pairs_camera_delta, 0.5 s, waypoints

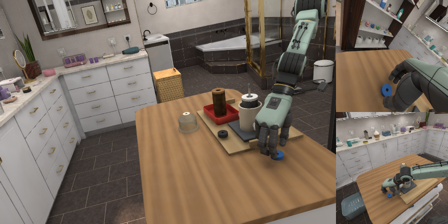R 344 110 750, 18 90 39, -77 38 -51, 50, tips 19 21 148, 31 91 150, 8 91 150, -13 48 80. Camera 1271, -18 -90 -39

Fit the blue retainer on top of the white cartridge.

position x=+3 y=+17 z=+7 rotation rx=-0.1 ry=+0.0 rz=+0.0 grip=-1 thumb thumb_x=+0 thumb_y=+0 thumb_z=+0 index index_x=+0 index_y=+0 index_z=+0 middle middle_x=+0 middle_y=+0 middle_z=+0 ring ring_x=+0 ring_y=+0 ring_z=+0
